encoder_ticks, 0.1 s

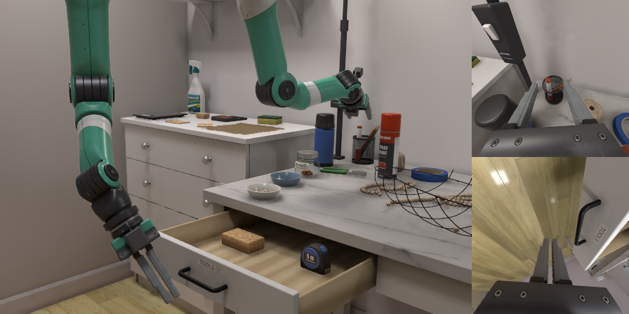R joints 20 -24 82 44 -43 -35, 201 -153 609, 49 32 -81, 13 89 43, 6. L joints 84 8 92 -41 -49 -133, -67 701 852, -42 79 -45, 88 47 0, 52. Torso joints 575. Base. Camera 914 -551 1030, -78 60 -20, 61 79 0
2281,1772,2977,2543,1560,1649,6,3000,2136,3094,1576,1489,537,52,575,0,0,2048

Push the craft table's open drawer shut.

2174,1794,2930,2572,1597,1594,0,2990,2084,3201,1604,1487,476,52,575,0,0,2048
